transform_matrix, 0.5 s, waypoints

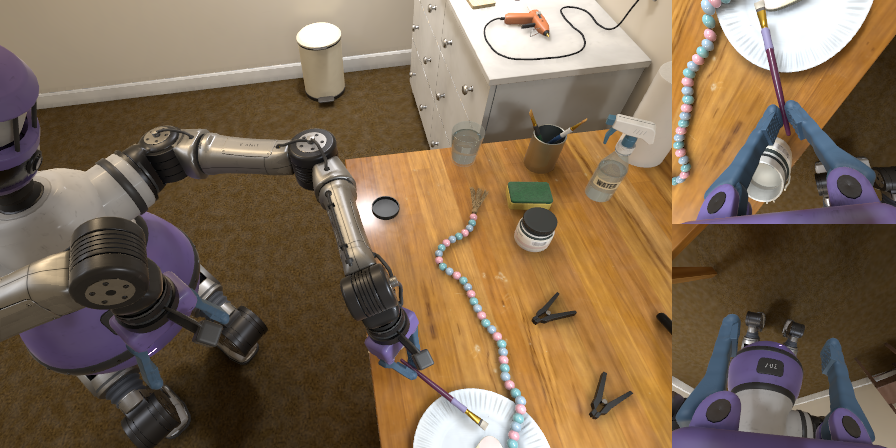R 471 23 1053, 0 0 -100, 0 -100 0, 100. L 689 257 837, 39 4 -92, 3 -100 -3, 5. Camera 808 16 1599, -45 42 -79, 76 65 -9
right matrix: 1.000 0.001 -0.001 0.471 0.001 -1.000 0.000 0.023 -0.001 0.000 -1.000 1.053; gripper: 0.100
left matrix: 0.920 0.031 0.390 0.689 0.015 -0.999 0.042 0.257 0.391 -0.033 -0.920 0.837; gripper: 0.005

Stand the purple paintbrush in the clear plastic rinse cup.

right matrix: 1.000 0.001 0.000 0.471 0.001 -1.000 0.000 0.023 0.000 0.000 -1.000 1.053
left matrix: 0.958 -0.161 0.238 0.659 -0.213 -0.954 0.212 0.330 0.193 -0.253 -0.948 0.942; gripper: 0.000
